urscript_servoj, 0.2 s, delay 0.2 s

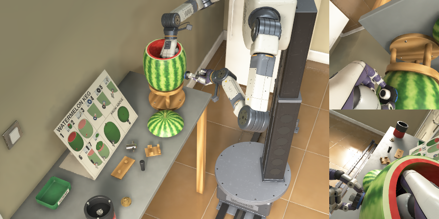R joints 48 27 -63 103 71 -68 2, 433 27 231, -30 6 -95, 40 91 -7, 0, tips 15 38 124, 16 54 126, 6 45 63, -10 43 56, -22 41 51. L joints 10 49 -72 128 -27 -36 -77, 373 50 195, 94 -34 1, 20 58 79, 19, tips 15 -23 124, 14 -70 125, 7 -45 63, -10 -43 56, -22 -42 51. Torso joints 921. Base. Camera 323 1679 1593, 8 -71 -70, -100 -6 -5
servoj([0.8313, 0.4671, -1.1047, 1.7984, 1.2347, -1.1900, 0.0368]) # right
rq_move(255) # right
set_thumb([0.015, 0.038, 0.124]) # right
set_index([0.016, 0.054, 0.126]) # right
set_middle([0.006, 0.045, 0.063]) # right
set_ring([-0.010, 0.043, 0.056]) # right
set_little([-0.022, 0.041, 0.051]) # right
servoj([0.1678, 0.8526, -1.2605, 2.2425, -0.4711, -0.6249, -1.3452]) # left
rq_move(205) # left
set_thumb([0.015, -0.023, 0.124]) # left
set_index([0.014, -0.070, 0.125]) # left
set_middle([0.007, -0.045, 0.063]) # left
set_ring([-0.010, -0.043, 0.056]) # left
set_little([-0.022, -0.042, 0.051]) # left
set_torso([0.921])
set_base([0.000, 0.000, 0.0000])

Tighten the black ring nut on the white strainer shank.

servoj([0.8323, 0.4661, -1.1048, 1.7992, 1.2340, -1.1917, 0.0392]) # right
rq_move(254) # right
set_thumb([0.017, 0.051, 0.120]) # right
set_index([0.018, 0.042, 0.122]) # right
set_little([-0.021, 0.042, 0.051]) # right
servoj([0.2590, 0.7379, -1.3953, 2.2757, -0.4587, -1.0783, -1.7297]) # left
rq_move(245) # left
set_thumb([0.016, -0.037, 0.121]) # left
set_index([0.016, -0.056, 0.122]) # left
set_middle([0.007, -0.044, 0.064]) # left
set_ring([-0.010, -0.042, 0.056]) # left
set_little([-0.021, -0.041, 0.051]) # left
set_torso([0.920])
